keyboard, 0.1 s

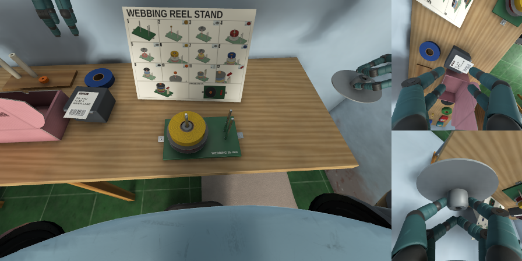R 485 320 368, -45 74 50, -74 1 -67, 31, tips 19 -22 130, 19 25 131, -19 6 126, -19 -5 126. L -318 203 414, -15 99 -7, 42 0 -91, 43, tips 18 29 131, 19 -29 131, -19 -29 131, -19 29 131. Base. Camera 1305, 0 87 50, 100 0 0

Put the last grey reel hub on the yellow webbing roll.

R> d5 r8 s16 q2 x15 L> x1
